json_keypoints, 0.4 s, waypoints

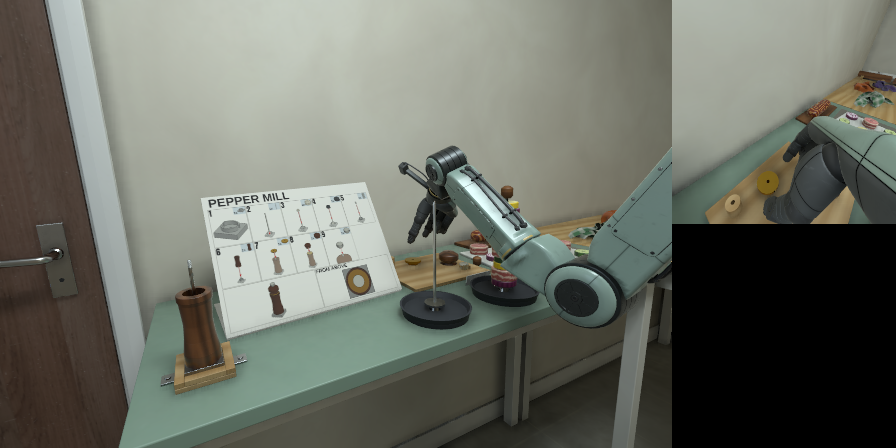R 550 -424 109, 47 -15 -87, -33 -94 -2, 40, tips 20 16 149, 19 96 150, 8 52 90, -13 48 80. Base. Camera 404 488 325, 40 -90 -19, -92 -39 -6
{"arm": {"points": [493.4, -406.0, 213.4, 559.3, -395.6, 109.4, 539.7, -451.9, 108.4], "thumb": [19.7, 15.5, 148.8], "index": [19.2, 96.3, 150.3], "middle": [8.0, 52.1, 89.8], "ring": [-13.5, 48.4, 79.9]}, "base": [0.0, 0.0, 0.000]}

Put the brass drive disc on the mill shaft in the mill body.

{"arm": {"points": [504.5, -420.5, 165.3, 563.0, -416.6, 56.5, 536.4, -470.2, 56.7], "thumb": [19.7, 15.4, 148.8], "index": [19.1, 96.5, 150.3], "middle": [8.0, 52.6, 89.7], "ring": [-13.5, 48.3, 80.2]}}
